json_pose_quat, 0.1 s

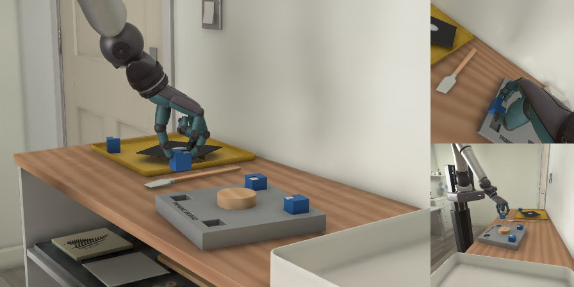R 497 34 109, 0 0 -100, 93 37 0, 26, tips 16 27 123, 24 69 125, 7 69 125, -10 42 56, -22 42 51. Base. Camera 455 -1273 419, 8 97 -22, 100 -8 0
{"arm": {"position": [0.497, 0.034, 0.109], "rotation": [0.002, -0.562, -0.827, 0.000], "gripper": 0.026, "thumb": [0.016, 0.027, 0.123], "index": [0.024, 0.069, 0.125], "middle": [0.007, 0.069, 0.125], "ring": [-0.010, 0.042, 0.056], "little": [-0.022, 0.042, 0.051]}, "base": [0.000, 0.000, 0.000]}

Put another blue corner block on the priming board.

{"arm": {"position": [0.497, -0.010, 0.089], "rotation": [0.002, -0.582, -0.813, 0.000], "gripper": 0.012, "thumb": [0.018, 0.049, 0.116], "index": [0.023, 0.057, 0.122], "middle": [0.006, 0.058, 0.121], "ring": [-0.011, 0.042, 0.056]}}
